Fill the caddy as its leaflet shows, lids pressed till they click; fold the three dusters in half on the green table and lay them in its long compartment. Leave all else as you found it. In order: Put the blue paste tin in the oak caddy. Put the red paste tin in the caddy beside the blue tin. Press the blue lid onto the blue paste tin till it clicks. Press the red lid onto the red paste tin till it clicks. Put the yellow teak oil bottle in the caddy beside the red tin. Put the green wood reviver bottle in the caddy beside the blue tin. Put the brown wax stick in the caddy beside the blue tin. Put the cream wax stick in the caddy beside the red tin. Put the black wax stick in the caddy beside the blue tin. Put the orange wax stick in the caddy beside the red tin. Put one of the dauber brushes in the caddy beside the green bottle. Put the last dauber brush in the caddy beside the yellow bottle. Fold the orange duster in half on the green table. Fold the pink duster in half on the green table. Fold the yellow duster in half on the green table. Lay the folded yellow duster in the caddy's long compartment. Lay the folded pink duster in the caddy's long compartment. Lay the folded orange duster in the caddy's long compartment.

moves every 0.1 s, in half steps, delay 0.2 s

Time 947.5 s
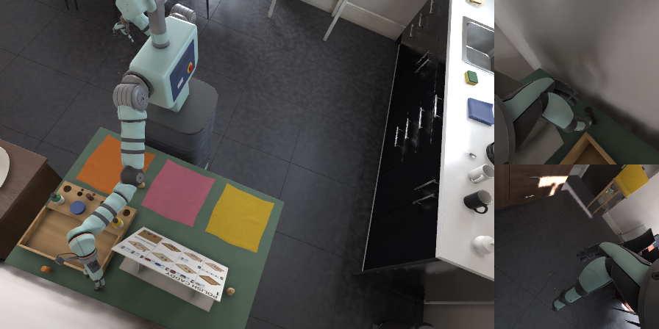C563 R391825571515599495407516533081t513490603i518589604m503590605e463824561 L414826267474591468422499562035t513485604i517436605m503437605e438794364

L504502494
hold
hold
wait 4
L499498503
hold
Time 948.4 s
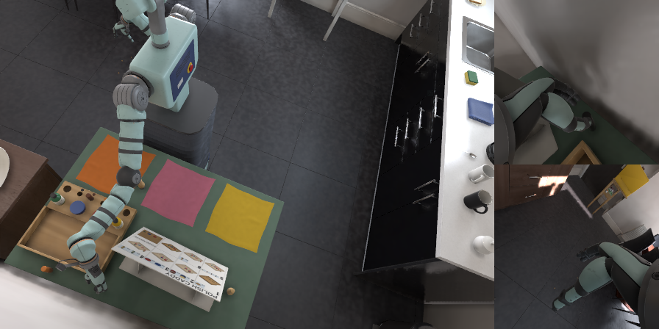C563 R391825571515599495407516533081t513490603i518589604m503590605e463824561 L415828264475591466419500559035t513485604i517436605m503437605e436791362

hold
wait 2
L502500499
L502504499
L502506499
L502506499
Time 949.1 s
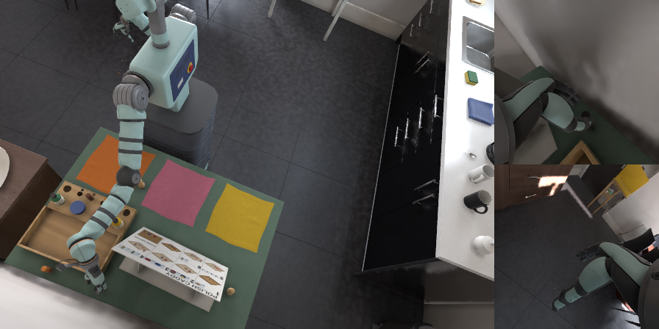C563 R391825571515599495407516533081t513490603i518589604m503590605e463824561 L415829264475591466419500559035t513485604i517436605m503437605e436791362

L504506499
L504508499499500498500
L502508499
L502506499
L502506499
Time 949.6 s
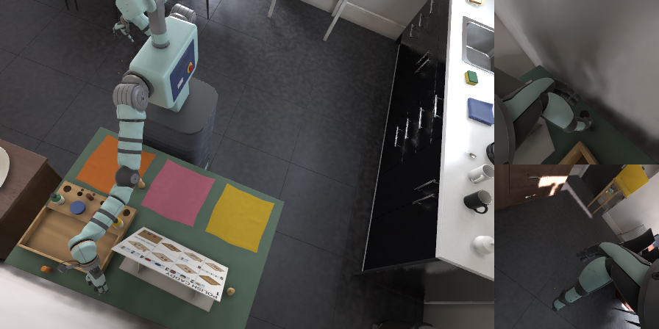C563 R391825571515599495407516533081t513490603i518589604m503590605e463824561 L415832263476591466419500559035t513485604i517436605m503437605e435791362

L503506501
L503508501
L500508500
L501506502
L501506502
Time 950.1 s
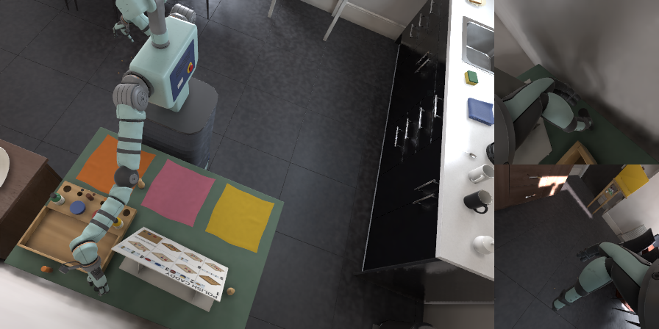C563 R391825571515599495407516533081t513490603i518589604m503590605e463824561 L415835263475591466419500559035t513485604i517436605m503437605e434790361

L501506502
L501506502
L503508501
L501506502
L501504502
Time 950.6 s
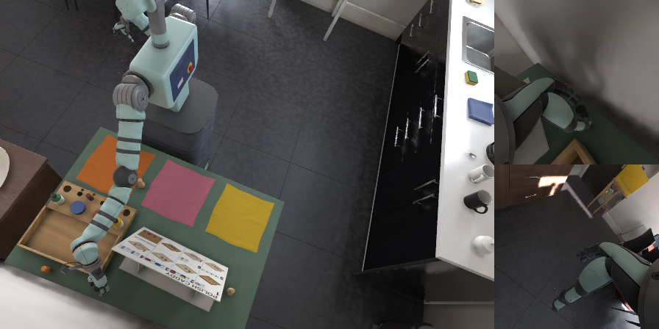C563 R391825571515599495407516533081t513490603i518589604m503590605e463824561 L415838262476591466419500559035t513485604i517436605m503437605e433790361

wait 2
Lt500499500m500501500
Lt500495500i500504500m500505500
hold
Lt500496500m500505500
Lt500497500i500503500m500505500
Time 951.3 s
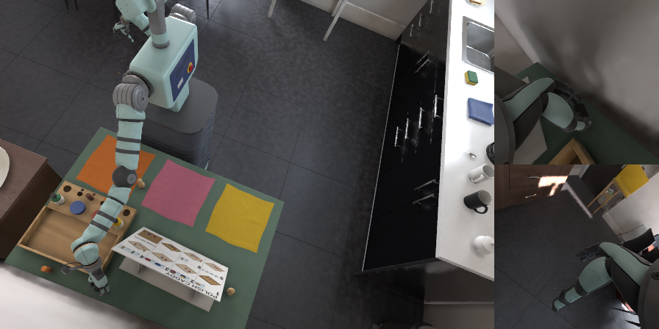C563 R391825571515599495407516533081t513490603i518589604m503590605e463824561 L415839262476591466419500559035t513484604i517436605m503437605e432790361

Lt500497500i500503500m500505500
Lt500497500m500505500
Lt500496500i500503500m500505500
Lt500496500m500505500
Li500503500m500503500
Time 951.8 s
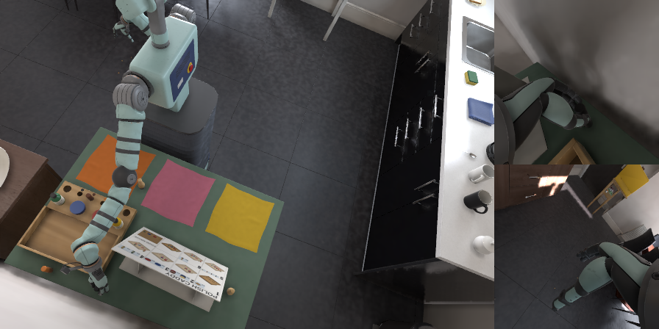C563 R391825571515599495407516533081t513490603i518589604m503590605e463824561 L415839262476591466419500559021t513478604i517443605m503446605e432790361

Lt500501500i500503501m500499500
hold
Li500504500
Li500506500
Li500506500
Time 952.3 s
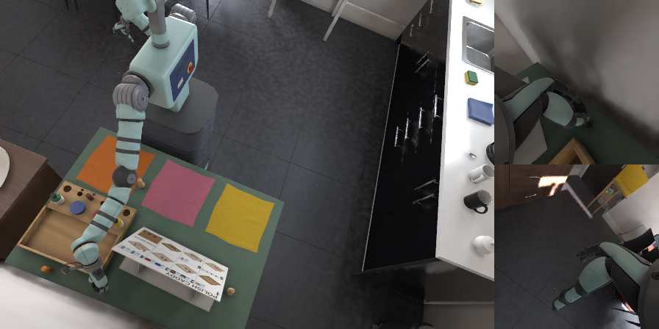C563 R391825571515599495407516533081t513490603i518589604m503590605e463824561 L415839262476591466419500559018t513477605i517446606m503447606e432790361

Lt500497499i500501499m500501499
Lt500491498i500503498m500503499
Lt501488497i500504498m500504499
Li500506498
Lt501489498i500507498
